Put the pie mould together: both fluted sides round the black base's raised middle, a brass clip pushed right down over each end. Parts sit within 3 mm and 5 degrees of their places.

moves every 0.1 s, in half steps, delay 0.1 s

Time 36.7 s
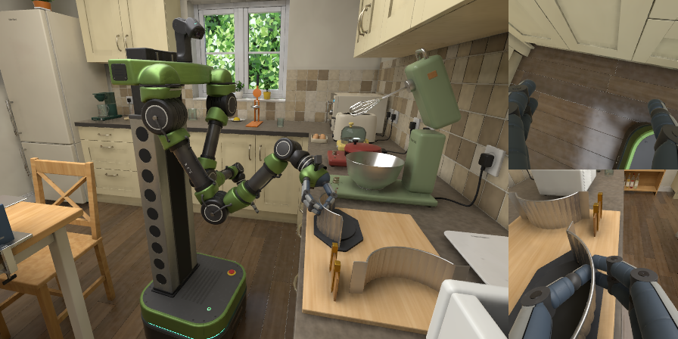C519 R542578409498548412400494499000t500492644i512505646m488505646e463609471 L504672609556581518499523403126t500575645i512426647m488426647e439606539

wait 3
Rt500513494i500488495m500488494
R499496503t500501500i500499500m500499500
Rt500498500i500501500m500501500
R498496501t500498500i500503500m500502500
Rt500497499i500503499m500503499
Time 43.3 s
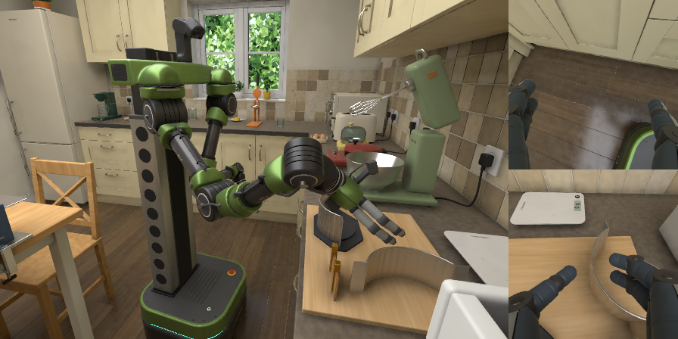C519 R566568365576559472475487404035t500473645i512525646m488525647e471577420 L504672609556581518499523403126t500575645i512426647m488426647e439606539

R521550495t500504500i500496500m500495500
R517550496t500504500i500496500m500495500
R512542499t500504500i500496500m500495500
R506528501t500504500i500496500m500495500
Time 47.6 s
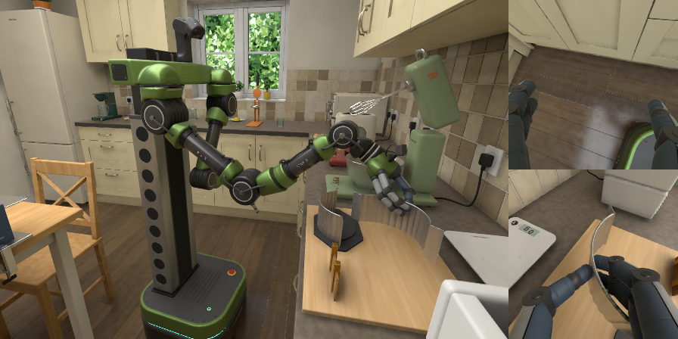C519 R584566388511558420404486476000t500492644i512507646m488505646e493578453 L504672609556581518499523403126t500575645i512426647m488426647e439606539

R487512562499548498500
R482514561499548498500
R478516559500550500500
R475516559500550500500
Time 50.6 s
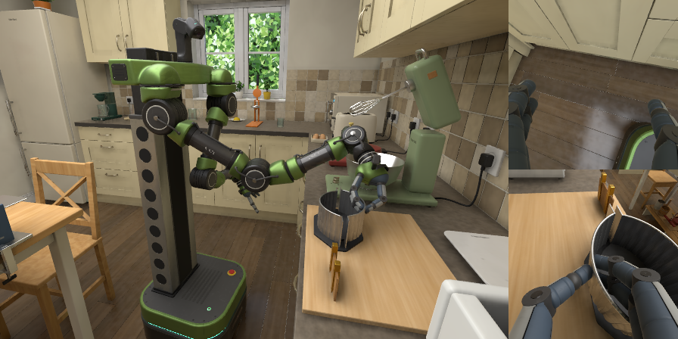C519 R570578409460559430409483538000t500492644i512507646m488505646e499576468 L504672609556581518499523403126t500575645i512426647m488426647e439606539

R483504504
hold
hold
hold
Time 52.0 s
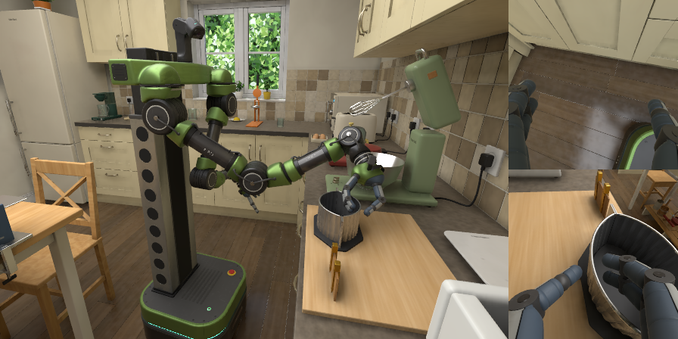C519 R569578409459559430409483538037t500471645i512525646m488525647e498578468 L504672609556581518499523403126t500575645i512426647m488426647e439606539

R492450491t500498500
R478428469497498499500
R461426440494496499500
R443446411493496497500
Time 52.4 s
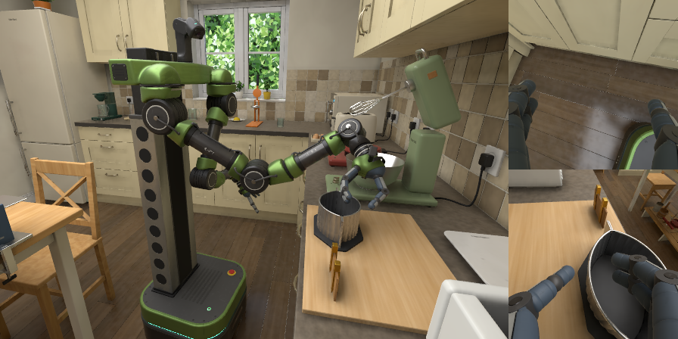C519 R566568405460558429409484538044t500469645i512530646m488530647e499576465 L504672609556581518499523403126t500575645i512426647m488426647e439606539

R429474391492496498500
R425496382491494497500
R426506379488492496500
R426512379485492496500
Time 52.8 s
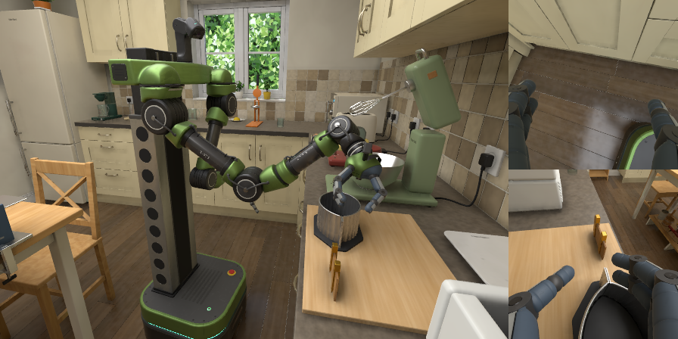C519 R554565385464555425407487535044t500469645i512530646m488530647e491582456 L504672609556581518499523403126t500575645i512426647m488426647e439606539

R427512380485492496500
R427512380482490495500
R431508390484490494500
R443506411485492496500
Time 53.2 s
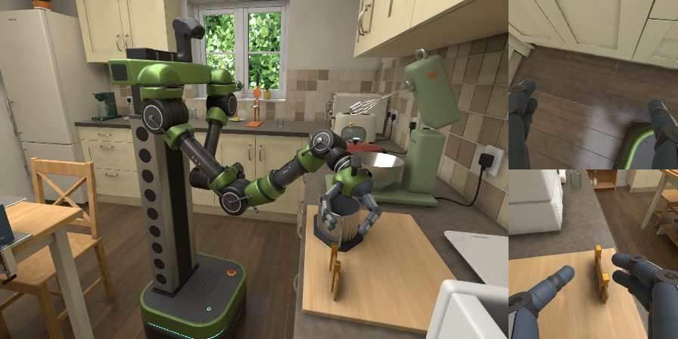C519 R542568364470549418405493531044t500469645i512530646m488530647e481590448 L504672609556581518499523403126t500575645i512426647m488426647e439606539

R461502440489494498500
R478500469
R490498490497498499500
hold
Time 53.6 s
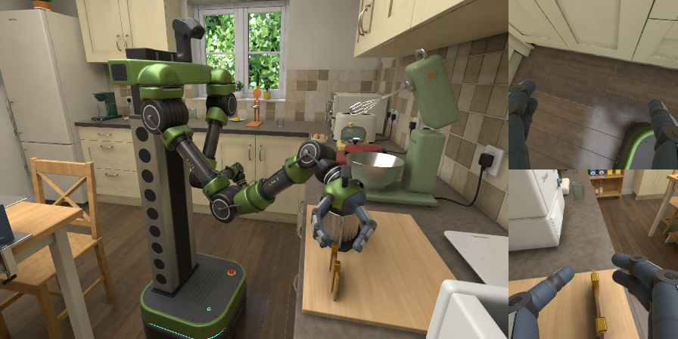C519 R537568356472545415404495529044t500469645i512530646m488530647e477592445 L504672609556581518499523403126t500575645i512426647m488426647e439606539

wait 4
R499498503
hold
hold
R499510498t500505500i500496500m500495500
R498524494
R496538491i500496500m500495500
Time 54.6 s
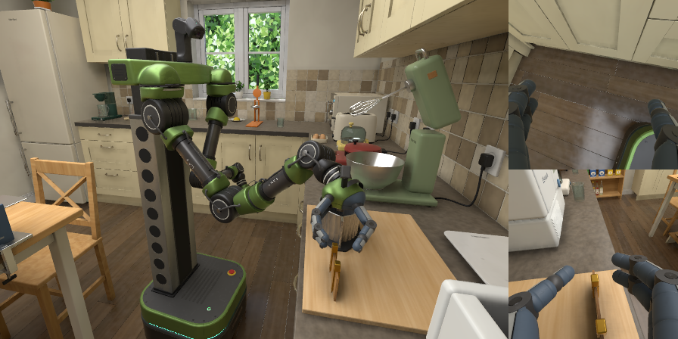C519 R537569356472545415404495529041t500471645i512528646m488528647e476593446 L504672609556581518499523403126t500575645i512426647m488426647e439606539

R496544491t500504500i500496500m500495500
R495544493t500504500i500496500m500495500
R498536497t500504500i500496500m500495500
R499524498499502498500t500504500i500496500m500495500
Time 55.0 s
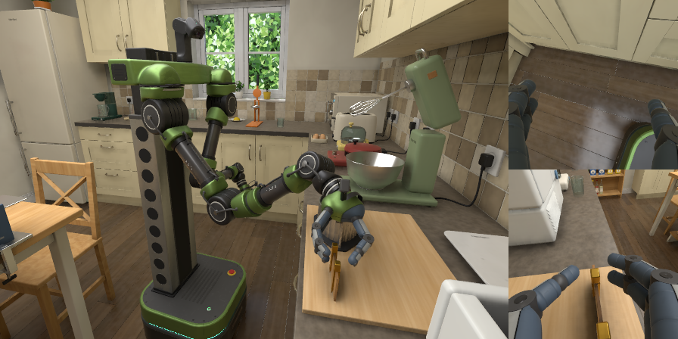C519 R537577354472545415404495529030t500476645i512524646m488522647e473595446 L504672609556581518499523403126t500575645i512426647m488426647e439606539

R498514501t500504501i500496501m500495500
Rt500504501i500496501m500495500
Rt500505500i500496500m500495500
Rt500506500i500494500m500495500
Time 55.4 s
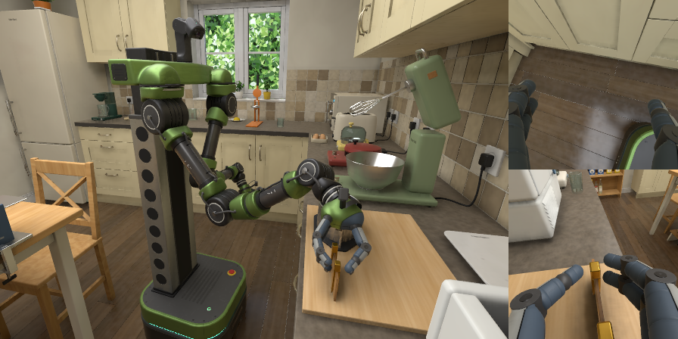C519 R537579354472545415405496530021t500481646i512519647m488517647e473596447 L504672609556581518499523403126t500575645i512426647m488426647e439606539

Rt500506500i500494500m500495500
Rt500506500i500495500m500494500
Rt500506500i500494500m500499500
Ri500494499
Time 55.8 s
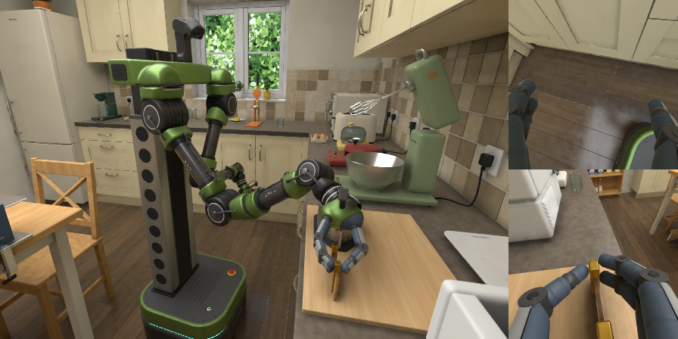C519 R537579354472545415405496530010t500487646i512514647m488513648e473596447 L504672609556581518499523403126t500575645i512426647m488426647e439606539

Rt500503498i500497499m500496498
Rt500507497i500495498m500492497
Rt500510495i500493497m500489496
Ri500492496
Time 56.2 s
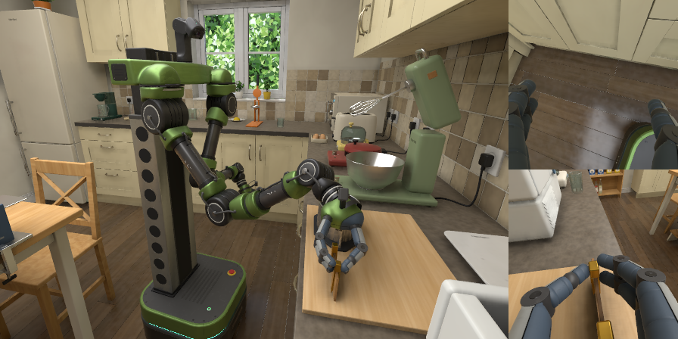C519 R537579354472545415405496530008t500488646i512513647m488513647e473596447 L504672609556581518499523403126t500575645i512426647m488426647e439606539

hold
hold
R499482503
R499462503
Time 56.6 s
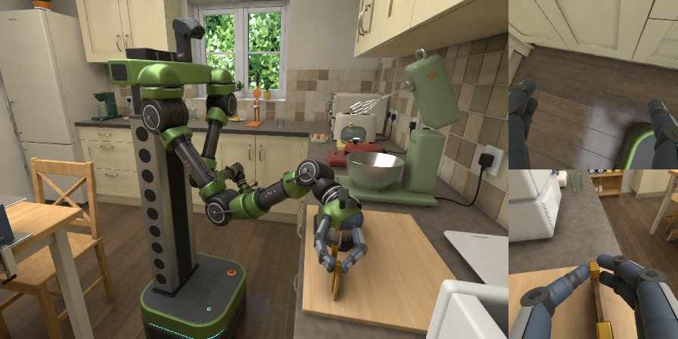C519 R537579354472545415405496530007t500489645i512513646m488513647e473596447 L504672609556581518499523403126t500575645i512426647m488426647e439606539

R499428503
R501402509
R509396538
R519408572
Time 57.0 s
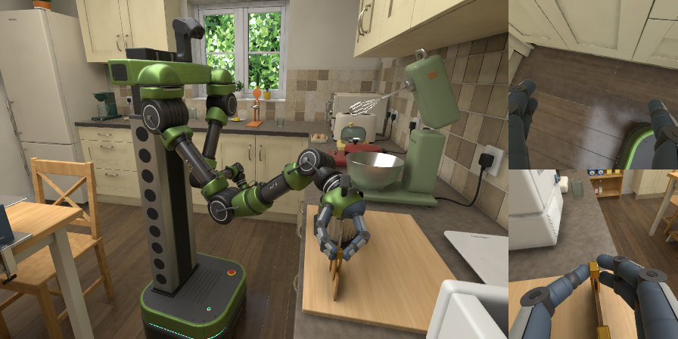C519 R537567354472545415405496530007t500489645i512513646m488513647e478591445 L504672609556581518499523403126t500575645i512426647m488426647e439606539

R529434604
R535456624
R536476633
R537488635
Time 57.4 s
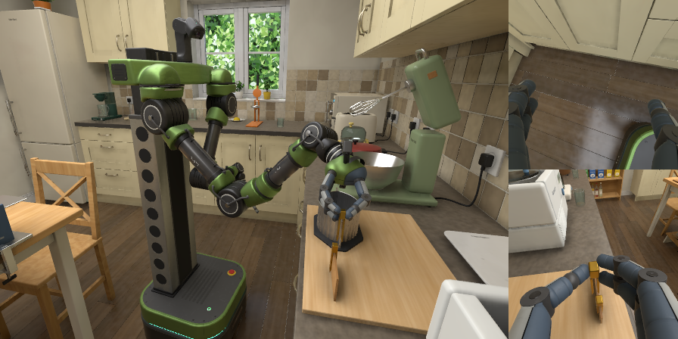C519 R542557372472545415404496529007t500489645i512513646m488512647e484589453 L504672609556581518499523403126t500575645i512426647m488426647e439606539

R537494635
R539500636
R537502635
R537502635
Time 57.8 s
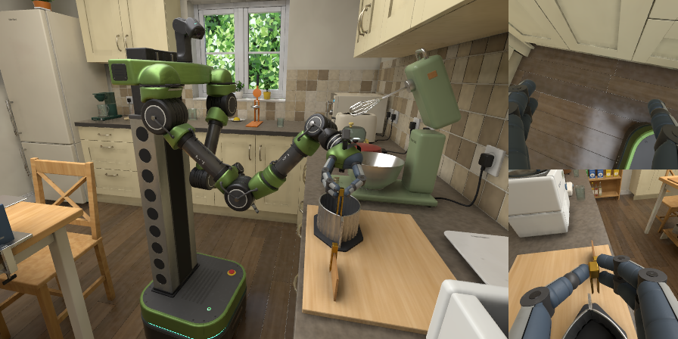C519 R549556395472545415404496529007t500489645i512513646m488512647e488589465 L504672609556581518499523403126t500575645i512426647m488426647e439606539

R537502635
R539502636
R537500635
R536500629
